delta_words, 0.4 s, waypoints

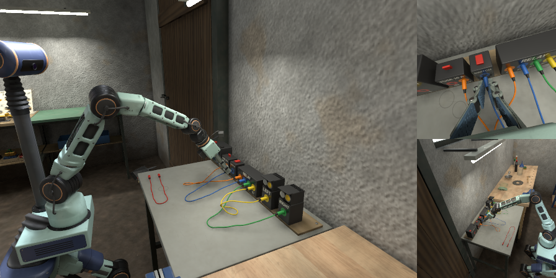R 69 494 1076, 53 81 23, 40 0 -92, 11. Base. Camera 559, -1 30 95, 100 3 0

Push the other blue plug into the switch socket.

R right 19 up 2 away 8 tipaway 0 close 6 B500500500
